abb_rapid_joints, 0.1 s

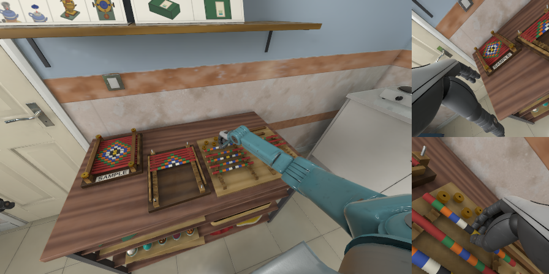R joints 45 31 -38 59 29 -42 23, 645 -343 850, 13 -2 -99, 99 -7 13, 7, tips 15 36 123, 25 58 125, 6 58 125. L joints 119 93 -104 142 68 -73 52, 367 336 1105, 0 0 -100, -100 0 0, 96, tips 15 12 123, 21 -106 124, 4 -106 125. Torso joints 366. Base. Head -22 41. Camera 127 -31 1431, 70 -28 -65, -37 -93 0
T_ROB_R: MoveAbsJ [45.3,30.8,-37.7,59.3,28.7,-42.1,23.1], vmax, fine, tool0;
T_ROB_R: g_MoveTo 6.8;
T_ROB_R: Set_thumb [15.2,36.1,123.3];
T_ROB_R: Set_index [24.8,57.6,124.9];
T_ROB_R: Set_middle [6.3,58.3,124.6];
T_ROB_L: MoveAbsJ [118.8,93.5,-104.4,142.5,68.1,-73.1,52.2], vmax, fine, tool0;
T_ROB_L: g_MoveTo 96.0;
T_ROB_L: Set_thumb [15.1,12.0,123.1];
T_ROB_L: Set_index [21.2,-105.7,124.2];
T_ROB_L: Set_middle [4.1,-106.2,125.3];
Set_torso [366.1];
Set_base [0.0,0.0,0.0];
Set_head [-21.7,40.8];

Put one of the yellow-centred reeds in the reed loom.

T_ROB_R: MoveAbsJ [44.1,33.2,-36.1,69.5,26.2,-47.9,27.3], vmax, fine, tool0;
T_ROB_R: g_MoveTo 0.0;
T_ROB_R: Set_thumb [18.2,60.6,112.3];
T_ROB_R: Set_index [21.0,43.5,119.4];
T_ROB_R: Set_middle [5.3,44.0,117.4];
Set_base [0.0,-0.1,0.0];
Set_head [-21.6,40.8];
